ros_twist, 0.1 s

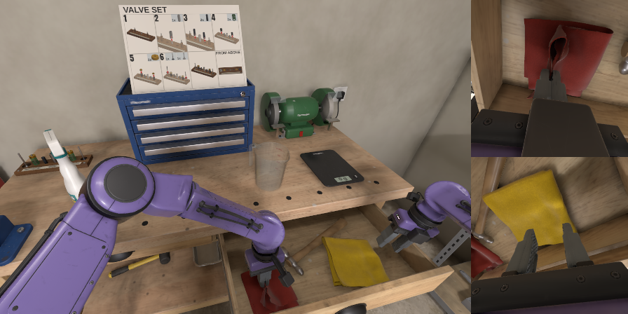R 602 -372 846, 1 25 -97, -3 -97 -25, 38. L 459 -8 789, -7 -4 -100, 45 -89 1, 3. Base. Head 10 35. Camera 137 15 1437, 81 14 -57, 18 -98 0

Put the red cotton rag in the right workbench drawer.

right_twist: {linear: {x: 0.000, y: 0.000, z: 0.000}, angular: {x: 0.00, y: 0.00, z: 0.00}}
right_gripper: {position: 0.038}
left_twist: {linear: {x: -0.016, y: 0.027, z: -0.043}, angular: {x: 0.00, y: 0.00, z: 0.00}}
left_gripper: {position: 0.005}
cmd_vel: {linear: {x: 0.000, y: 0.000}, angular: {z: 0.00}}
head: {pan: 0.00, tilt: 0.00}
